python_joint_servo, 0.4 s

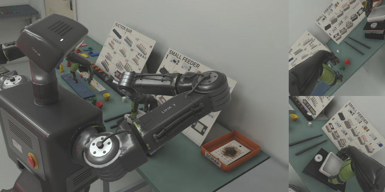R joints 115 23 -104 127 68 -78 102, 394 -13 928, 1 1 -100, 99 12 1, 71, tips 15 1 125, 21 87 126, 4 88 125, -13 87 122, -28 85 109. L joints 102 91 -83 126 94 -69 11, 380 331 965, 0 0 -100, -90 43 0, 40, tips 15 -19 124, 24 -74 125, 7 -74 125, -10 -40 66, -21 -39 60. Torso joints 319. Base. Camera -315 -624 1563, 66 56 -50, 67 -74 5
right.servo_j([2.010, 0.404, -1.815, 2.215, 1.193, -1.357, 1.772])
right.gripper.move(0.071)
right.move_thumb(0.015, 0.001, 0.125)
right.move_index(0.021, 0.087, 0.126)
right.move_middle(0.004, 0.088, 0.125)
right.move_ring(-0.013, 0.087, 0.122)
right.move_little(-0.028, 0.085, 0.109)
left.servo_j([1.781, 1.593, -1.457, 2.198, 1.636, -1.203, 0.193])
left.gripper.move(0.040)
left.move_thumb(0.015, -0.019, 0.124)
left.move_index(0.024, -0.074, 0.125)
left.move_middle(0.007, -0.074, 0.125)
left.move_ring(-0.010, -0.040, 0.066)
left.move_little(-0.021, -0.039, 0.060)
torso.move(0.319)
base.move(0.000, 0.000, 0.000)

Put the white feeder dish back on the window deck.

right.servo_j([1.992, 0.398, -1.830, 2.223, 1.156, -1.356, 1.790])
right.gripper.move(0.056)
right.move_thumb(0.016, 0.019, 0.125)
right.move_index(0.021, 0.077, 0.125)
right.move_middle(0.004, 0.084, 0.125)
right.move_ring(-0.012, 0.084, 0.122)
left.move_index(0.024, -0.075, 0.125)
